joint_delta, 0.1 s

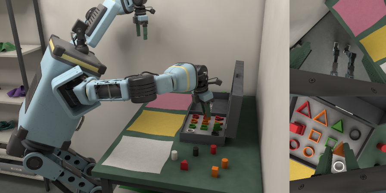R joints 143 57 -113 87 95 -73 28, 610 -401 124, 26 0 -97, 1 -100 0, 24. L joints 169 27 -111 73 129 -106 44, 517 193 393, 1 0 -100, 0 -100 0, 110. Torso joints 344. Base. Camera -47 -1478 718, 30 88 -37, 94 -34 -5

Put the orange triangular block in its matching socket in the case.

R483411490411522514536494 L500500500499500500500500
